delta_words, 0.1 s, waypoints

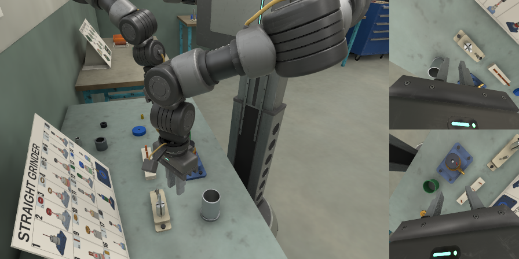R -86 416 708, 22 97 -8, -34 -1 -94, 53. L -39 466 437, 0 100 0, -70 0 71, 24. Base. Camera 607, 1 55 83, 100 -2 0

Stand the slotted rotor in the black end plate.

R left 60 away 30 tipaway 2 cw 14 tipleft 4 L left 38 down 8 away 8 ccw 1 B500500500
